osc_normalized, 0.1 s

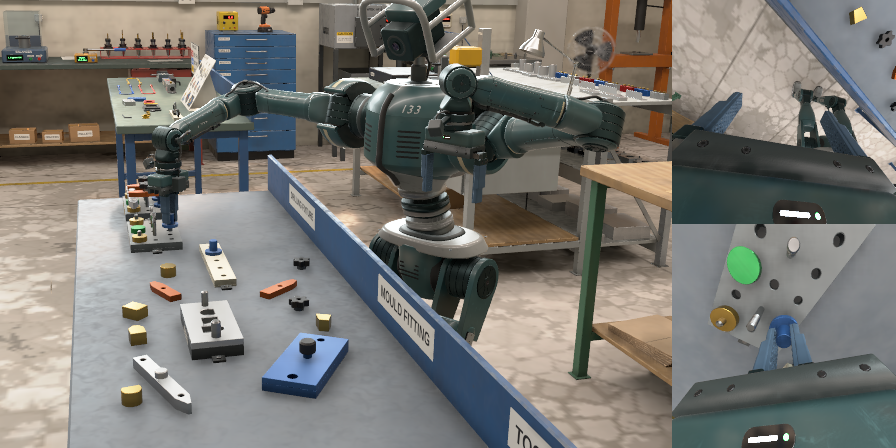R 427 -492 68, 1 0 -100, -96 -29 -1, 18. L 339 359 285, 0 0 -100, 0 -100 0, 110. Base. Camera 1603 1337 666, -67 -69 -27, -72 69 2

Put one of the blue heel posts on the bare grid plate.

[-0.002, -0.001, -0.015, 0.000, 0.000, 0.000, 0.82, 0.000, 0.000, 0.000, 0.000, 0.000, 0.000, -1.00, 0.000, 0.000, 0.000]
